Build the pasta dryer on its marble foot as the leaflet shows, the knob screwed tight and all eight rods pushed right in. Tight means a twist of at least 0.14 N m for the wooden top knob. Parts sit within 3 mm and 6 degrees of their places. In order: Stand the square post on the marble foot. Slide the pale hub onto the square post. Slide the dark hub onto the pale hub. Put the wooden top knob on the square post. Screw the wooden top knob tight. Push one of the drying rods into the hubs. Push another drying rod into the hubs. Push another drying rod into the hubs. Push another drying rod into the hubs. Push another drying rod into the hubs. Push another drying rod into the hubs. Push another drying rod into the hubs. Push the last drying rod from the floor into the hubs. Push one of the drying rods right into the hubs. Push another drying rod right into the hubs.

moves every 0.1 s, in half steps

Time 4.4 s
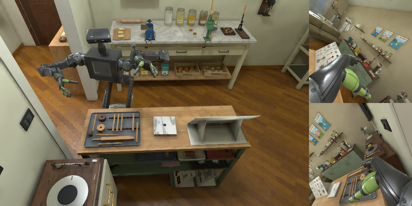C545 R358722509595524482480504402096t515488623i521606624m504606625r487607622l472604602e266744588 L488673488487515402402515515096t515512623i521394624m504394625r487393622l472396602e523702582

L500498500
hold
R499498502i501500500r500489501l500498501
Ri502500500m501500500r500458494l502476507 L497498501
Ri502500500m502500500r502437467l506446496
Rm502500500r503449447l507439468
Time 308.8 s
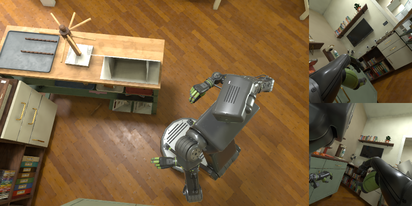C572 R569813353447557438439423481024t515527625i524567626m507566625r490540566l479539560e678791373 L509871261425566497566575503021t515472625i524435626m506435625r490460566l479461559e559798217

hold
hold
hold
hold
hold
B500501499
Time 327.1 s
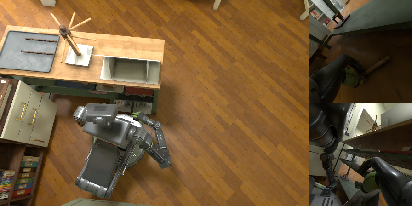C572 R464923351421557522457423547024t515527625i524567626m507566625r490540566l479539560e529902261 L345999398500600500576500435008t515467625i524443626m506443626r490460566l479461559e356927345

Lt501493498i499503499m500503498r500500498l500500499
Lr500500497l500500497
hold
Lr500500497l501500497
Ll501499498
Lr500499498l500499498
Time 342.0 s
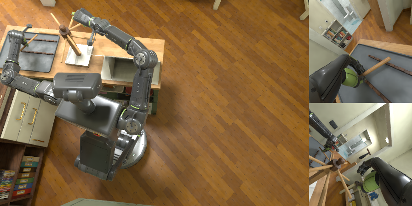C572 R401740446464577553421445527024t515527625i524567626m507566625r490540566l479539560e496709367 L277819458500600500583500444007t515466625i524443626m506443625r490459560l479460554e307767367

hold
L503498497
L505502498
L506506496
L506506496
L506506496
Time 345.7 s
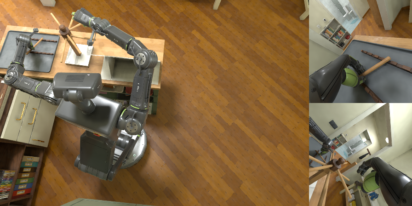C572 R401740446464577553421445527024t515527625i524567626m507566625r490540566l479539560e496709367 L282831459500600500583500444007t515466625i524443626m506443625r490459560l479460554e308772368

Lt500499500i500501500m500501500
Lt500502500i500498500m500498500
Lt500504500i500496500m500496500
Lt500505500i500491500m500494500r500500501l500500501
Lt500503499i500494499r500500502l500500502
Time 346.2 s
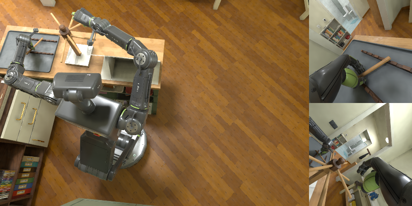C572 R401740446464577553421445527024t515527625i524567626m507566625r490540566l479539560e496709367 L282831459500600500583500444015t515470625i524439626m506439626r490459560l478460555e308772368

Lt500500499i500498499r500500503
Ll500500502
Lr500500502l500500502
Lr500500502
L506496502
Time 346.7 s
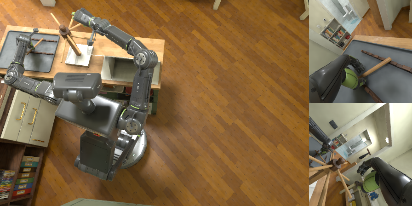C572 R401740446464577553421445527024t515527625i524567626m507566625r490540566l479539560e496709367 L282831459500600500583500444018t515470624i524437625m506437626r490459564l478460558e308772368

L515498516500502500500r500501501l500500501
L523498530r500501501
L529498538
L531498539l501501501
L528498535500502500500r500500501
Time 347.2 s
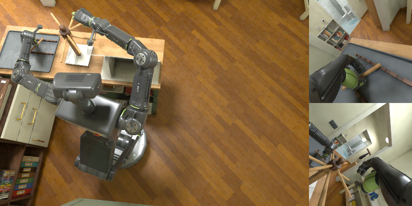C572 R402740446464577553421445527024t515527625i524567626m507566625r490540566l479539560e496709367 L288831467500600500582500443018t515470624i524437625m506437626r490460565l478460559e314778376

L521498524
L511498510
hold
hold
L501496496
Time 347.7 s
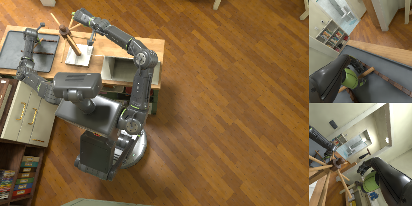C572 R401740446464577553421445527024t515527625i524567626m507566625r490540566l479539560e496709366 L290831471500600500582499443018t515470624i524437625m506437626r490460566l479461560e317780379

Lt500496500i500505500m500506499
hold
Li500506500m500506500
Lt500501500i500506500m500505500
Li500506500m500499500
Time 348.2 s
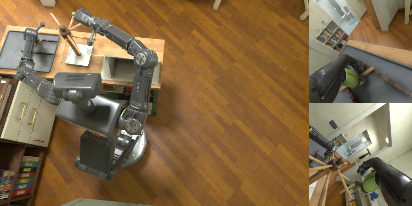C572 R401740446464577553421445527024t515527625i524567626m507566625r490540566l479539560e496709366 L290831471500600500582500443010t515468624i524443626m506443626r490460566l479461560e317780379

Lt501497499i499501499m500501499
Lt501492499i499500499m500502499r500500497l500500498
Li499500499
Lt501494499i500502499l500500497
Li500503499r500500497
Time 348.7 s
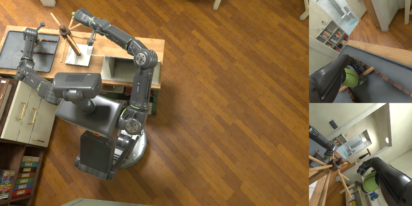C572 R402740446464577553421445527024t515527625i524567626m507566625r490540566l479539560e496709366 L290831471500600500582499443008t515467625i524443626m507443625r491460564l479461557e317780379

Ll500499498
Lt500495498l500499498
Lr499499498
hold
hold
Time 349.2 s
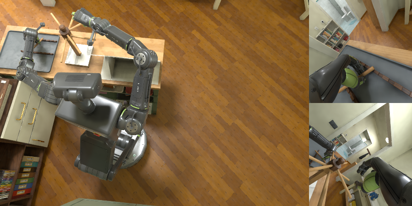C572 R401740446464577553421445527024t515527625i524567626m507566625r490540566l479539560e496709366 L290831471500600500582499443008t515467624i524443625m507444625r490459560l478460555e317780379

L501494496t500493498i499503499m499503498
L501490496t500492498m499504498r500499498l500499499
L501484498i499504499l500499498
L496478499r500499498
L485474501r500499498l501500498
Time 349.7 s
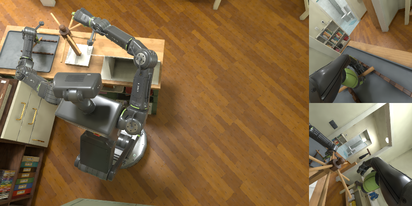C572 R401740446464577553421445527024t515527625i524567626m507566625r490540566l479539560e496709366 L289828471500600500582499443007t514466624i524444626m506444625r490458558l478459553e317779380

L471472504
L461468509
L462464510
L485452505
L511438500500502500500
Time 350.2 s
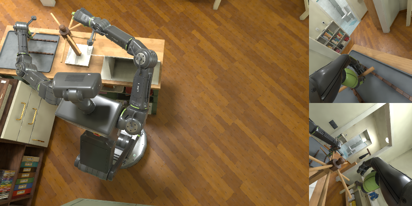C572 R401740446464577553421445527024t515527625i524567626m507566625r490540566l479539560e496709366 L282818474501600499582499442007t514466624i524444626m506444625r490457557l479459552e319775384

L538422494
L556416490498502499500
L566416487
L566414487499500497500
L565414489
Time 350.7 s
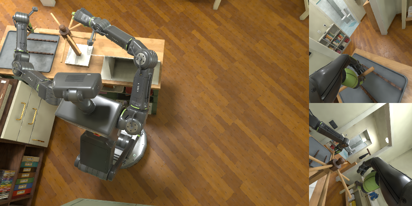C572 R402740446464577553421445527024t515527625i524567626m507566625r490540566l479539560e496709366 L297796472501600499581498442007t514466624i524444626m506444625r490457557l479459552e317770384

L567414490497502497500
L567416490
L567416490499502497500
L568418488497502497500
L565422483497502497500
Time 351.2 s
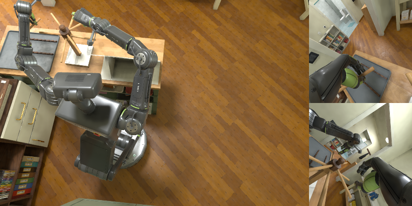C572 R401740446464577553421445527024t515527625i524567626m507566625r490540566l479539560e496709366 L314776470503600497580496441007t514466624i524444626m506444625r490457557l479459552e322766392

L560438475496504494500e512474519
L556454467494506494500e482452490
L555468454491508490500e461434467
Re497506503 L556482433488510485500e455434452
Re496504505 L555494422485512482500e459446447
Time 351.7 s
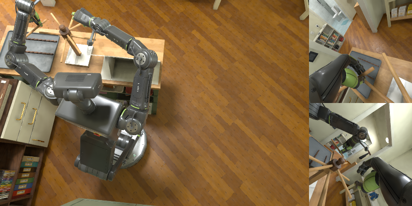C572 R401740446464577553421445527024t515527625i524567626m507566625r490540566l479539560e496709366 L331765456511599488575484436007t514466624i524444626m506444625r490457557l479459552e317753388

Re496504505 L553500421483514481500e468458453
L547500428483514481500e478472460
L537500437483512481500e482482466
Re495498502 L529502442483512481500e484484469
L525502447481514481500e489490473
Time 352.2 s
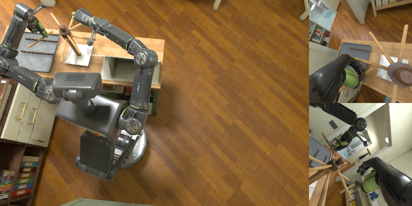C572 R402740446464577553421445527024t515527625i524567626m507566625r490540566l479539560e496708367 L342765438524593471562462431007t514466624i524444626m506444625r490457557l479459552e310745378

Re496504499 L526500452483514481500e490494480
L528498468486510485500e497490490
L531496490491506490500
L528496506495504496500
L520498509
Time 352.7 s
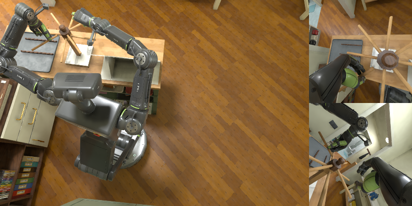C572 R401740446464577553421445527024t515527625i524567626m507566625r490540566l479539560e496709367 L349765433530587460553450431007t514466624i524444626m506444625r490457557l479459552e310742377

L511498504
L503498499501500498500
hold
hold
hold
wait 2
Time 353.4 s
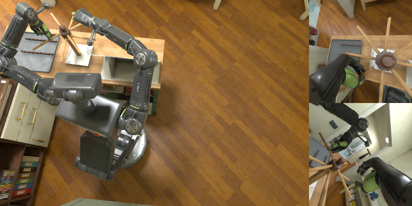C572 R401740446464577553421445527024t515527625i524567626m507566625r490540566l479539560e496709367 L350765434531587460553450431007t514466624i524444626m506444625r490457557l479459552e311742377

hold
L501498498
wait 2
L506500500499500502500
L510504501499498504500
L512506502499498504500
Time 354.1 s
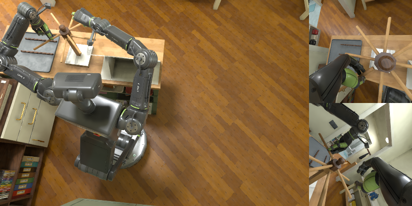C572 R401740446464577553421445527024t515527625i524567626m507566625r490540566l479539560e496709367 L351767435530587460554450432007t514466624i524444626m506444625r490457557l479459552e311741378

L512504502499500504500
L508502501
hold
hold
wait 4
L503496497
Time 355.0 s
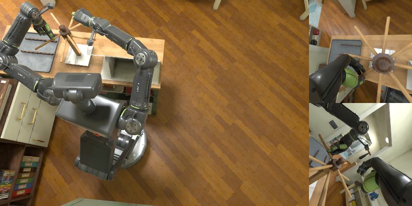C572 R401740446464577553421445527024t515527625i524567626m507566625r490540566l479539560e496709367 L352767436528587459555451432007t514466624i524444626m506444625r490457557l479459552e312740379

L505496498
L504498499
L504498499
L506498500
L506496500
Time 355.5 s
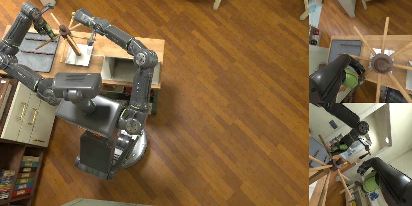C572 R401740446464577553421445527024t515527625i524567626m507566625r490540566l479539560e496709367 L353767436528587459555451432007t514466624i524444626m506444625r490457557l479459552e312740380

L504496499
L504496499
L504498499
L504498499
hold
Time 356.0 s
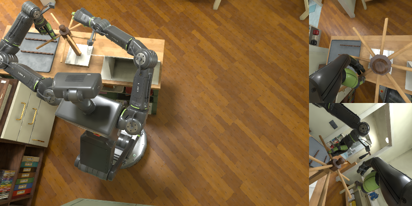C572 R401740446464577553421445527024t515527625i524567626m507566625r490540566l479539560e496709366 L354767437528587459555451432007t514466624i524444626m506444625r490457557l479459552e313739380

L504496499
hold
L504498499
hold
L503496499
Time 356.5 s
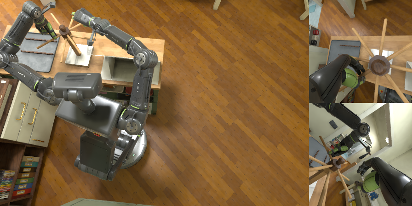C572 R401740446464577553421445527024t515527625i524567626m507566625r490540566l479539560e496709366 L355767437528587459555451432007t514466624i524444626m506444625r490457557l479459552e313739381

L504496499
hold
L505498498
L506498500
L508496503
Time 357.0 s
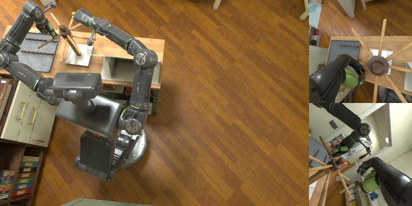C572 R401740446464577553421445527024t515527625i524567626m507566625r490540566l479539560e496709366 L356767438528587459555451432007t514466624i524444626m506444625r490457557l479459552e314738382

L508496503497500501500
L508496501
L508496501
L508496501499500502500
L506496500
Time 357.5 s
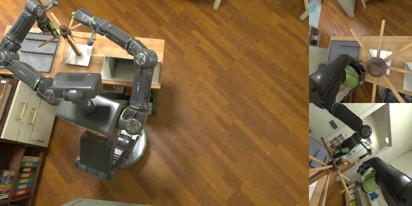C572 R401740446464577553421445527024t515527625i524567626m507566625r490540566l479539560e496709366 L357767439527587458555450433007t514466624i524444626m506444625r490457557l479459552e315737384

L506496502
L508496503
L508496501
L506498500
L506498500
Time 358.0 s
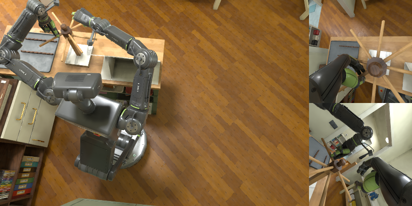C572 R401740446464577553421445527024t515527625i524567626m507566625r490540566l479539560e496709366 L359767440527587458555450433007t514466624i524444626m506444625r490457557l479459552e316736385

hold
hold
L501496496
hold
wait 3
L503498499
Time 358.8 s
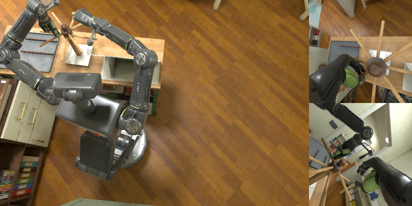C572 R401740446464577553421445527024t515527625i524567626m507566625r490540566l479539560e496709366 L359767440527587458555450433007t514466624i524444626m506444625r490457557l479459552e316736385

Lt500496499i500502499m500502499
L501498496t501500500i500499500m500501500
L500496494t500502500i500498500m500498500
L498496493t500504500i500496500m500496500
L497492497t500507500i500491500m500490500r500500502l500501502
L494486500t501504500m500492500r500502503l500501503
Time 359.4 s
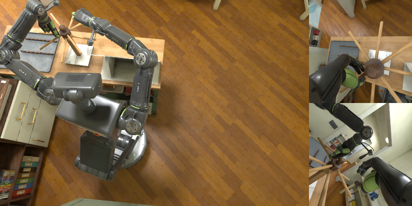C572 R402740446464577553421445527024t515527625i524567626m507566625r490540566l479539560e496709366 L358767440527587458555450433016t514471624i524439625m506439625r490458557l479459552e316736384

L492476506r500503504
L489464513t501500500r500502504l501502503
L489458519r500502503l501502503
L490458522r500500502l501501503
L493464519r500500502
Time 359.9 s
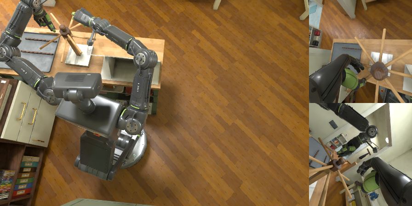C572 R401740446464577553421445527024t515527625i524567626m507566625r490540566l479539560e496709366 L355758445527587458555450433024t515473624i524434626m506434625r490461563l479462557e320732387

L497474516r500500502
L497484508r500500502l500500501
Ll500500501
L501498498r500499501
Lr500499501l500499501
hold
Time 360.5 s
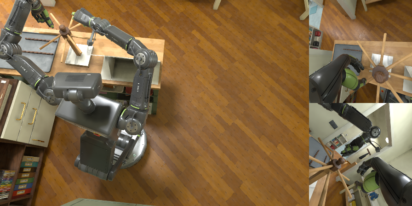C572 R401740446464577553421445527024t515527625i524567626m507566625r490540566l479539560e496709366 L354755448527587458555450433024t515473624i524434626m506434625r490460566l479461559e322730389

R499500491500498500500
R492502480498496499500
R482506462494492498500 L501496496
R470510442491488497500
R463514432489484496500
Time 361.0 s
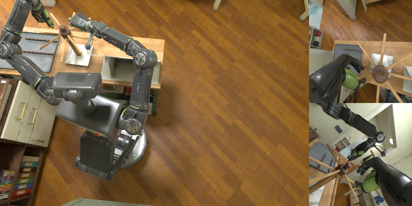C572 R396743437462580546418447524024t515527625i524567626m507566625r490540566l479539560e495707366 L354754448527587458555450433024t515473624i524434626m506434625r490460566l479461560e322730389

R460514426487482495500
R459516424487482495500
R458514426489482496500
R461518431489482496500
R461520437487484495500
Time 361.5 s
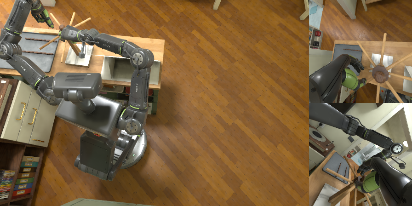C572 R384748417459586529413453515024t515527625i524567626m507566625r490540566l479539560e492707366 L354754448527587458555450433024t515473624i524434626m506434625r490460566l479461560e322729389

R464526451489484496500
R466532469491486497500
R470536483491488497500e475546529
R472538488492488497500
R474540491492488497500
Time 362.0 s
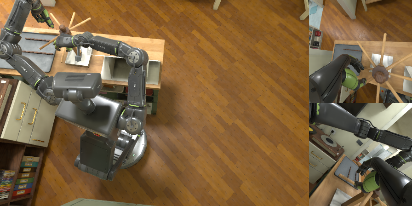C572 R375758411459590516410458508024t515527625i524567626m507566625r490540566l479539560e486716372 L354754448527587458555450433024t515473624i524434626m506434625r490460566l479461560e322729389

R474538491492488497500
R476530491494492498500
R484522492496494499500
R493512495
hold
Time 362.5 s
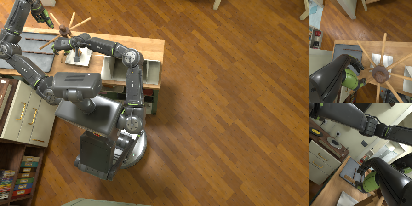C572 R370765409460591510409459504024t515527625i524567626m507566625r490540566l479539560e480724376 L354754448527587458555450433024t515473624i524434626m506434625r490460566l479461560e322729389

hold
R501498496
R501498496
R501504498
R501512498
R496520499
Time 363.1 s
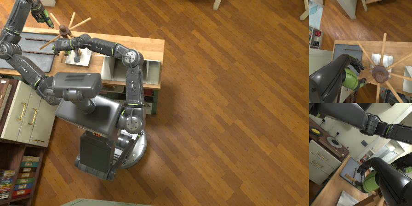C572 R369767410460591510409459504024t515527625i524567626m507566625r490540566l479539560e480725376 L354754448527587458555450433024t515473624i524434626m506434625r490460566l479461560e322729389

R494524498
R494524498e488530509
R492520497e490534509
R492516497e487524506
R496512499500500500500e489512502
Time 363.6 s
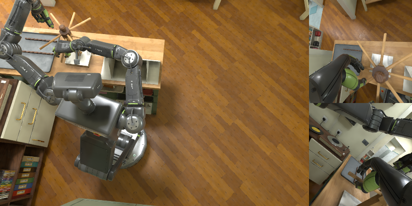C572 R367774410460591510409460504024t515527625i524567626m507566625r490540566l479539560e478731378 L354754448527587458555450433024t515473624i524434626m506434625r490460566l479461560e322729389

R499508497
hold
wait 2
Rt500506500i500493500m500495500
hold
Ri500493499m500495500
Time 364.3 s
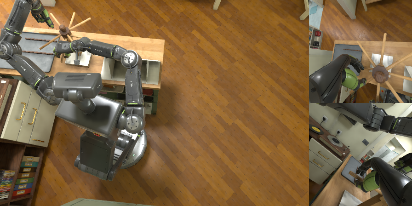C572 R367775410460591509409460504016t515531625i524562626m507563625r490540566l479539560e477732378 L354754448527587458555450433024t515473624i524434626m506434625r490460566l479461560e322729389

Rt500505500i500493499m500495500
Rt500505500i500494500m500495500
Rt500501500i500499500m500495500
Rt500500499i500501499m500495500
Rt500506498i499496499m500499499r500500499l500500499
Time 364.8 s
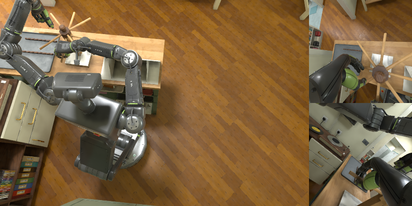C572 R367775410460591510409459504010t515533625i524558626m507557626r490540566l479539560e477732378 L354754448527587458555450433024t515473624i524434626m506434625r490460566l479461560e322729389

Rt501510498i499495499m499499499r500500497l501500497
Rt501509498
Rm500498499r500500497l501500497
Rr500500497
Rl500501498
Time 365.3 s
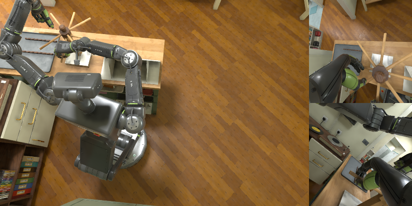C572 R367775410460591510409459504008t515534625i524557626m507558626r490540562l479539556e477732378 L354754448527587458555450433024t515473624i524434626m506434625r490460566l479461560e322729389

hold
Rt500507498r500501499l500501499
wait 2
R501496498t501509497i499494498m499497498r500501498l500501499
R499494497497502501500t501510497m499496498l500501498
R499494497496504501500r500501498
R499494497496504501500r499501498l500500498
